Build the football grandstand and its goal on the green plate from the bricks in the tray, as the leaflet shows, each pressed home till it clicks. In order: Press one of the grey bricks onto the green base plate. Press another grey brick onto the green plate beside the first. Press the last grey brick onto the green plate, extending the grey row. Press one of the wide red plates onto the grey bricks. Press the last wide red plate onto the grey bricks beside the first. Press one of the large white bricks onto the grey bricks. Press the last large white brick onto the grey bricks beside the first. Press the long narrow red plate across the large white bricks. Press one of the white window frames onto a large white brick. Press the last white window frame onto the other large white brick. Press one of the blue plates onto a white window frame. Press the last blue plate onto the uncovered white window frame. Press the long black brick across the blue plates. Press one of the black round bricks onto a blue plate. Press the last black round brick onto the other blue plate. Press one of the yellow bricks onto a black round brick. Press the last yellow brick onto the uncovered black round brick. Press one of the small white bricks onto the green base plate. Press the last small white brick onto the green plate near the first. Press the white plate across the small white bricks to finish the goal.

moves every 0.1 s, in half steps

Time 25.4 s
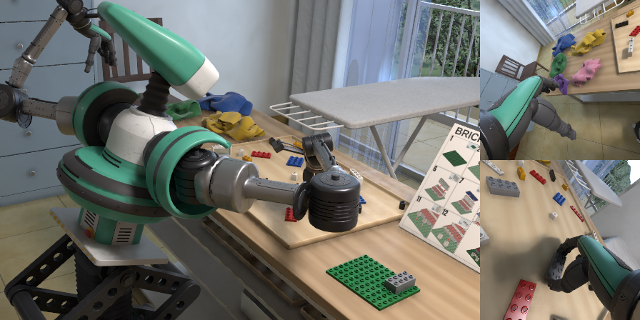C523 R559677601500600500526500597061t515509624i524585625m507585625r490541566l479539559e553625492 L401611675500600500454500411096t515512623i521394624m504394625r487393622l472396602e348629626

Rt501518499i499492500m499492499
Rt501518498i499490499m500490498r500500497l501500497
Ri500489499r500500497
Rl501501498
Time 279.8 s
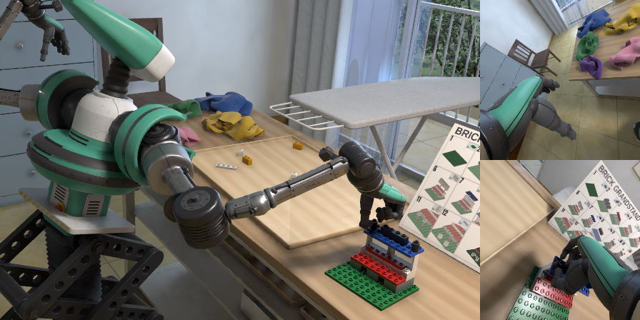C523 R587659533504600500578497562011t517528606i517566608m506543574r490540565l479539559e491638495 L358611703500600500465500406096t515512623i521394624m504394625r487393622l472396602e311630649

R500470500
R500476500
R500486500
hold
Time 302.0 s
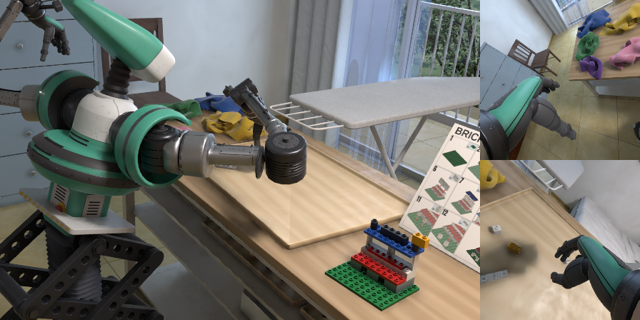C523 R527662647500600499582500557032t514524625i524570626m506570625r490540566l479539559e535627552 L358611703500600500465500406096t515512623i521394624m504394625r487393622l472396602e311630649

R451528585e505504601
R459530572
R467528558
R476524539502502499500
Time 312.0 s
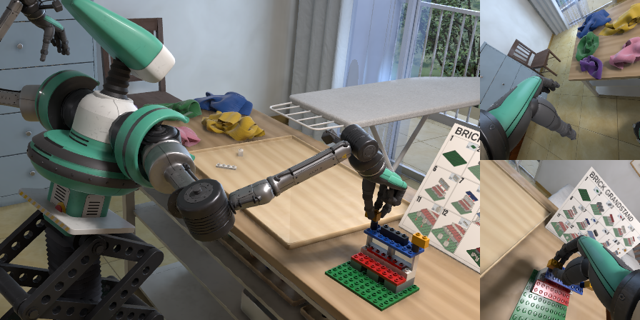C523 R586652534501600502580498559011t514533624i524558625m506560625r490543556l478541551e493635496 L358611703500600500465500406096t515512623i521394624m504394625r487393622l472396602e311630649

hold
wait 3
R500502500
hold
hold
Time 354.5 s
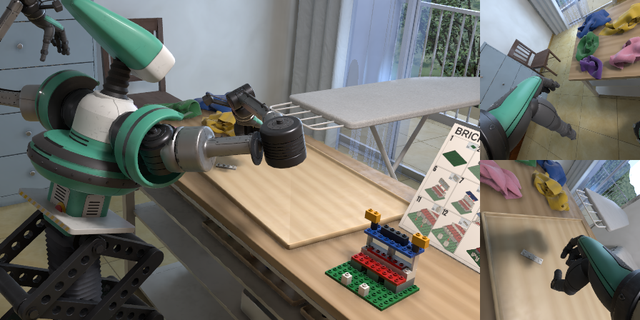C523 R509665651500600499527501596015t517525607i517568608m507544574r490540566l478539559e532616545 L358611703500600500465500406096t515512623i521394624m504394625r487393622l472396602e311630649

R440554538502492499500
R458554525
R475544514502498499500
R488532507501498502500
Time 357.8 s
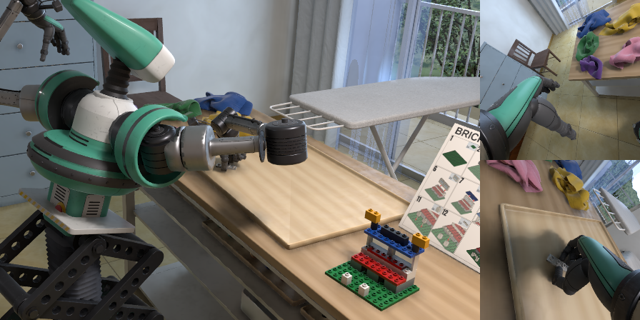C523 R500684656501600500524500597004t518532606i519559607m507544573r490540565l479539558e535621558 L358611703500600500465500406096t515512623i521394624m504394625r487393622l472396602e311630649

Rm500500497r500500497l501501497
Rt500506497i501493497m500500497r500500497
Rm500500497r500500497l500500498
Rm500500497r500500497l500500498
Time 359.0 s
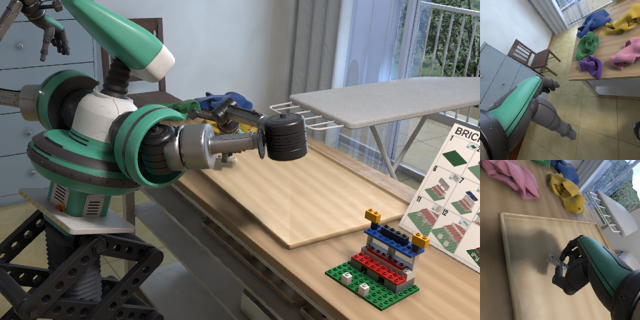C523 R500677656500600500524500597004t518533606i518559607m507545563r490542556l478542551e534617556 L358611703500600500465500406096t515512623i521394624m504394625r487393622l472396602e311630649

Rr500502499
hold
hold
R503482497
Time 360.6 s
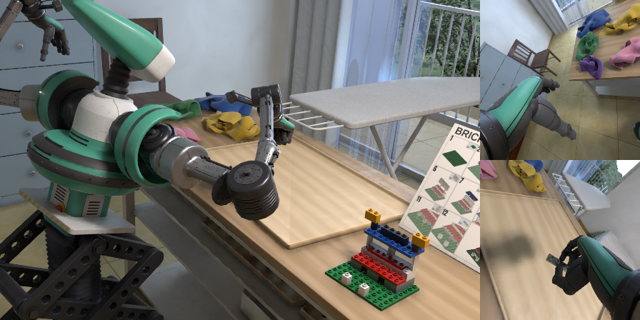C523 R532652613499600501542499591004t518533606i518559607m507545563r490543555l478542551e516631512 L358611703500600500465500406096t515512623i521394624m504394625r487393622l472396602e311630649

R554490400499512503500e442550449
R551492399499512503500e446550461
R548494398498512501500e446548465
R545496395498514501500e445542470
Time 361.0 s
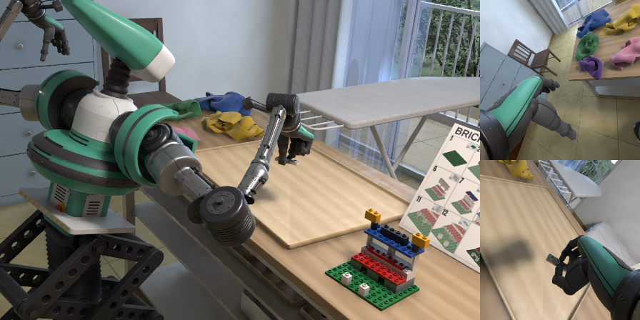C523 R542650592498600502550499587004t518533606i518560607m507545563r490543555l478542551e503641502 L358611703500600500465500406096t515512623i521394624m504394625r487393622l472396602e311630649

R543498395498514501500e447536473
R543502394498512501500e452534480
R543504394498512501500e456530485
R541504394498512501500e462528489
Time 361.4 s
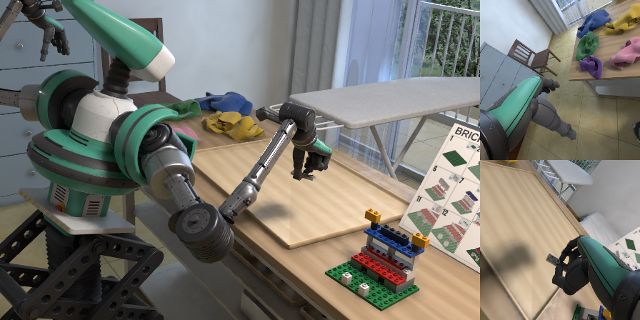C523 R550650570498600502557499582004t518533606i518559607m507545563r490543555l478542551e493649498 L358611703500600500465500406096t515512623i521394624m504394625r487393622l472396602e311630649

R541506394498512501500e469520493
R539510395498512501500
R539512395499514503500
R539514395500514500500e477512496
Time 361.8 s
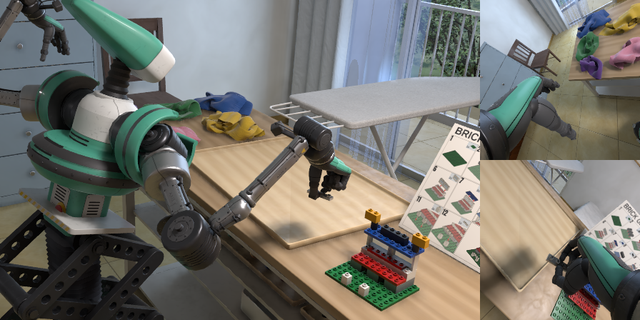C523 R558653548497600502565500576004t518533606i518559607m507545563r490543555l478542551e486652496 L358611703500600500465500406096t515512623i521394624m504394625r487393622l472396602e311630649

R536518394500512500500e484508498
R537522396500512500500e486504497
R536528398498512501500e490502497
R537532400498512501500e496502500
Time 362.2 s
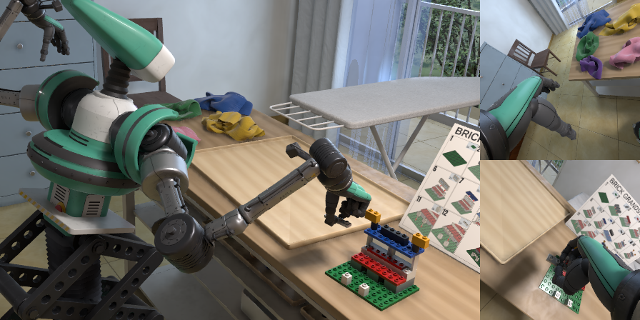C523 R566658526497600503571500570004t518533606i518560607m507545563r490543555l478542551e483654496 L358611703500600500465500406096t515512623i521394624m504394625r487393622l472396602e311630649

R535540403500512500500e498504501
R535548412500510500500
R533556423498508501500
R526556445497508499500
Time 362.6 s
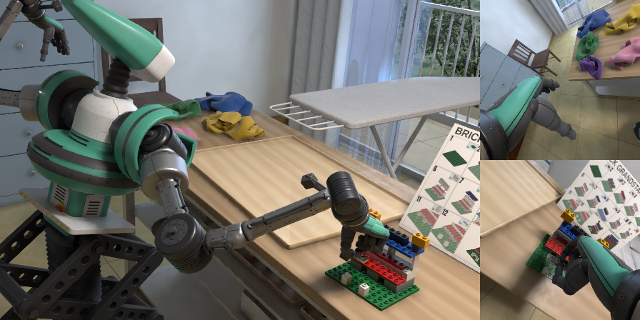C523 R573668508496600504576501565004t518533606i518560607m507545563r490543555l478542551e483654496 L358611703500600500465500406096t515512623i521394624m504394625r487393622l472396602e311630649

R517552466
R506540483499502498500
R502526493
R502514499t500505498i502492496m500500499
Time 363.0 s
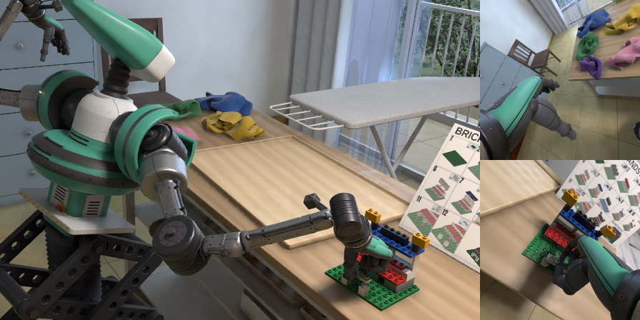C523 R574676504497600503577500564004t518533606i518559607m507545563r490543555l478542551e481655496 L358611703500600500465500406096t515512623i521394624m504394625r487393622l472396602e311630649

hold
hold
hold
R497498499501506502500
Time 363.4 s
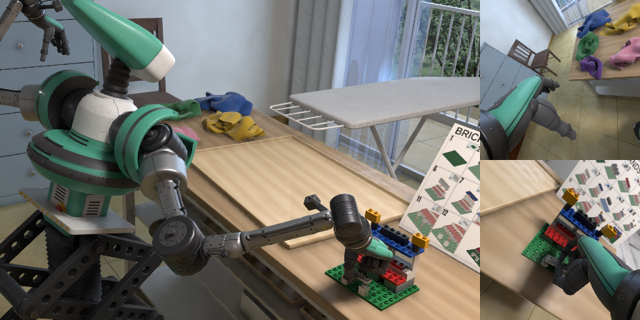C523 R574676505497600503577500564004t518533607i519559607m507545562r490543555l478542551e481655496 L358611703500600500465500406096t515512623i521394624m504394625r487393622l472396602e311630649

R497498497503510503500
R497504497503508503500
R497508499
R500510500e501510504
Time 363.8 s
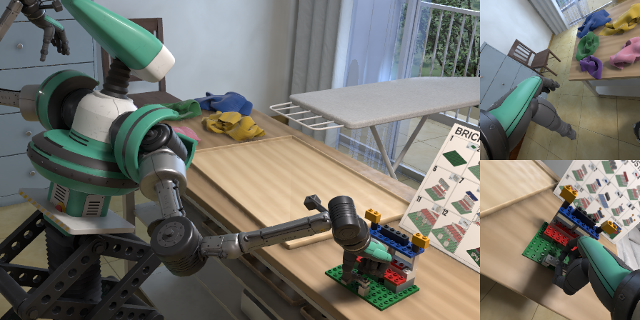C523 R574677504495600505580501560004t518533607i519559607m507545562r490543555l478542551e480656496 L358611703500600500465500406096t515512623i521394624m504394625r487393622l472396602e311630649

R500508500
hold
hold
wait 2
R500506500t500507497i501491495
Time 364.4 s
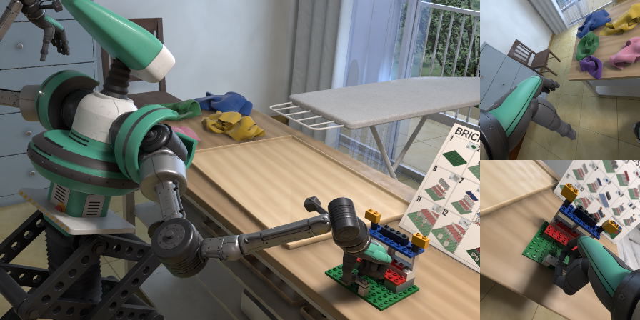C523 R574678504495600505580501560004t518533606i519559607m507545562r490543555l478542551e481657496 L358611703500600500465500406096t515512623i521394624m504394625r487393622l472396602e311630649

R500510500t500509496i501490494
R500514500500498500500
R500514500
hold
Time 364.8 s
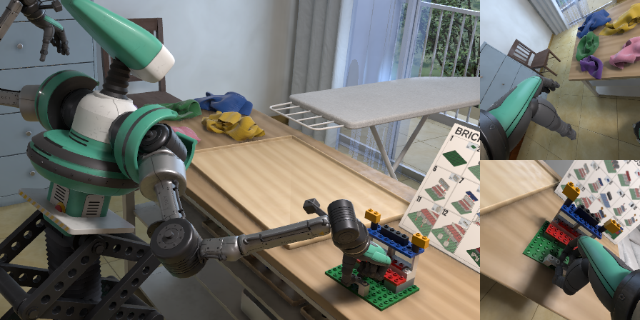C523 R574679504496600505579500561004t517533606i518559607m507545562r490543555l478542551e480657496 L358611703500600500465500406096t515512623i521394624m504394625r487393622l472396602e311630649

hold
R502504499
R502500499
R500498500
hold
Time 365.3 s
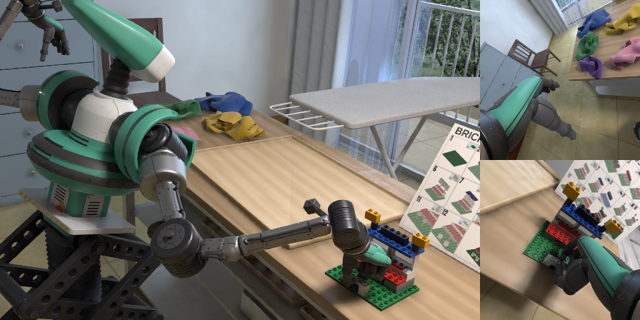C523 R574679504495600505579501561004t517533606i518559607m507545562r490543555l478542551e480657496 L358611703500600500465500406096t515512623i521394624m504394625r487393622l472396602e311630649

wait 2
Rt500505498i501495498
Rt501500500i500499500
Rt500499500i500501500
R502500499t500498500i500502499
Rt500497500i500503500
Rt500497500i500503500
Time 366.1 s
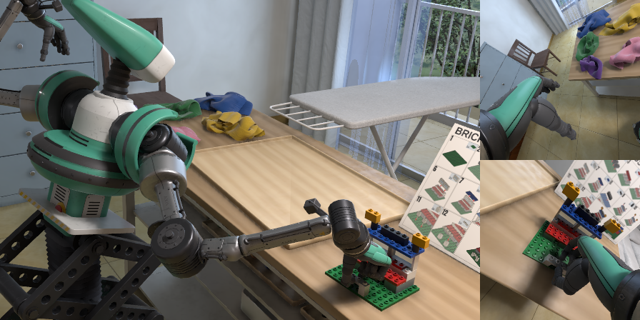C523 R574679504495600505579501561008t518531607i518561607m507545562r490543555l478542551e481657496 L358611703500600500465500406096t515512623i521394624m504394625r487393622l472396602e311630649

Rt499491500i499508501m500499504r500498504l501498502
Rt499488501i498513500m500499506l500499503
Rt497487504i497517504m500500507r500498507l501498506
Rt497487508i498513507m499500506r500500504l500500504
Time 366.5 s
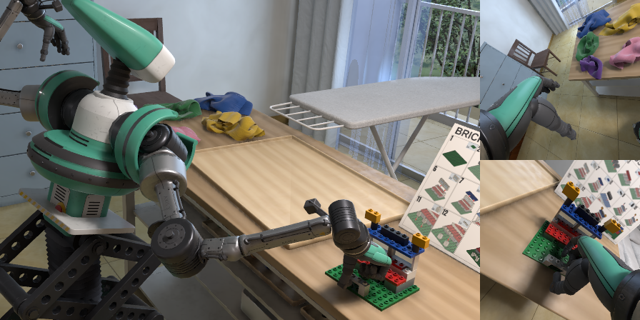C523 R574679504495600505579501561026t516518608i516575609m507544568r490541560l478540554e481657496 L358611703500600500465500406096t515512623i521394624m504394625r487393622l472396602e311630649

Ri499508507m499500505r500500504l500500502
Ri500504505m500500504l500500502
Rt499498502i500502502r500500502
Rt501500501m500500501r500500502
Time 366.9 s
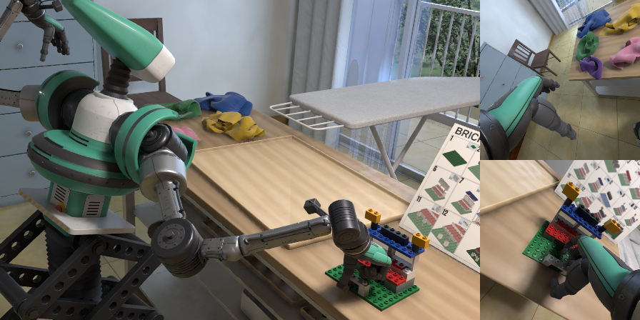C523 R574679504495600505579501561040t514509615i515584616m506544574r490541564l478540558e481657496 L358611703500600500465500406096t515512623i521394624m504394625r487393622l472396602e311630649

Ri500501500l500500501
R500498500t501500500r500499501
R500496500
R500494500l501499501
R500486500
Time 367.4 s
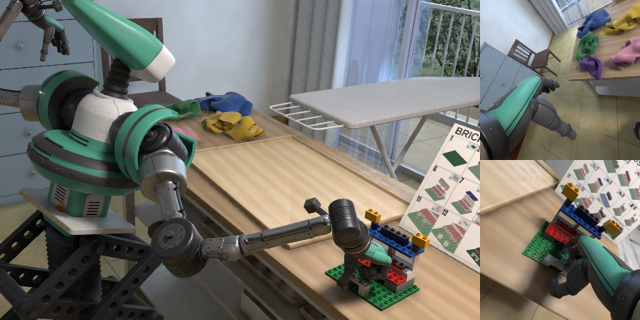C523 R574678504495600505579501561040t515509616i515584616m506544574r490540566l478540559e481657496 L358611703500600500465500406096t515512623i521394624m504394625r487393622l472396602e311630649

R500476500
R494464500
R484452504
R471440509
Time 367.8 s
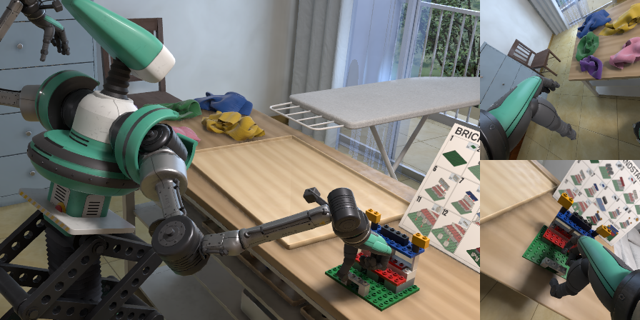C523 R572671505495600505579501561040t515509616i515584616m506544574r490540566l479539560e481655495 L358611703500600500465500406096t515512623i521394624m504394625r487393622l472396602e311630649

R456428513e488498496
R444426515e488498496
R440428517e483498496
R444438515e485496495
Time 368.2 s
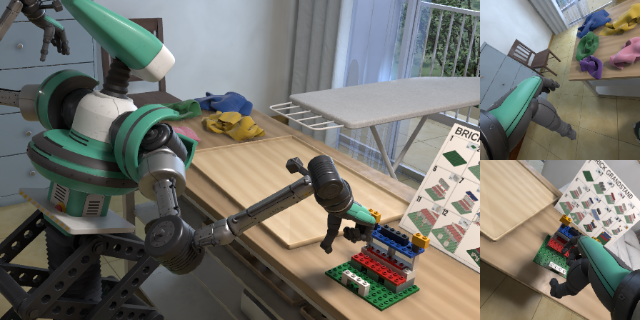C523 R562656508496600505579500561040t515509616i515584616m506544574r490540566l479539560e478654494 L358611703500600500465500406096t515512623i521394624m504394625r487393622l472396602e311630649

R450450515e488498496
R462468513e493500498
R475484507501500502500
R486498503
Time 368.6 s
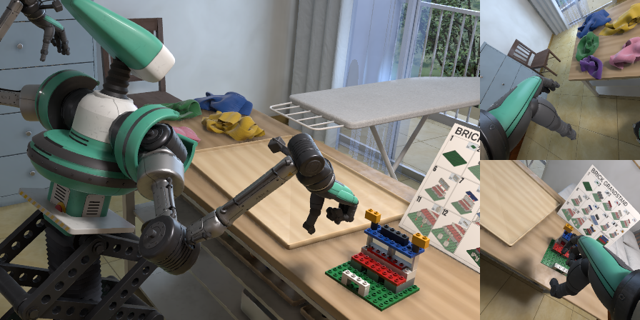C523 R554649510496600505579500561040t515509616i515584616m506544574r490540566l479539560e475654494 L358611703500600500465500406096t515512623i521394624m504394625r487393622l472396602e311630649

hold
hold
hold
hold
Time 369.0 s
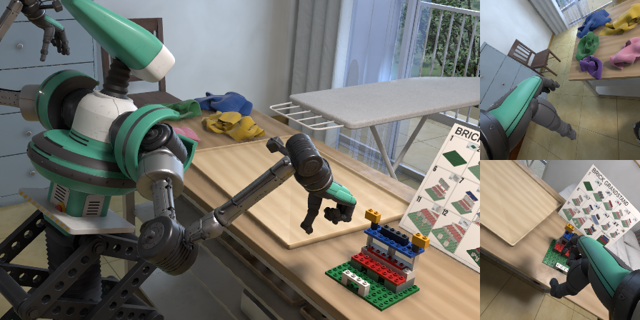C523 R553649511495600505579501561040t515509616i515584616m506544574r490540566l479539560e475655494 L358611703500600500465500406096t515512623i521394624m504394625r487393622l472396602e311630649

hold
hold
hold
hold
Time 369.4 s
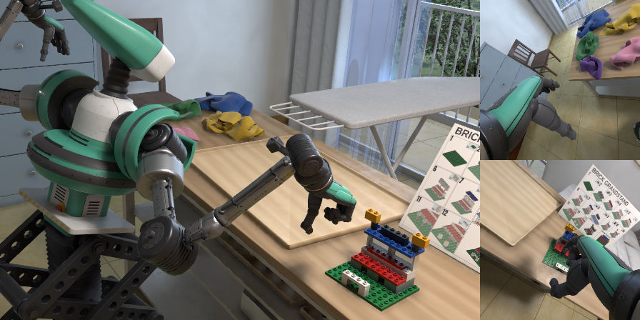C523 R553649511495600505579501561040t515509616i515584616m506544574r490540566l479539560e475655494 L358611703500600500465500406096t515512623i521394624m504394625r487393622l472396602e311630649

done
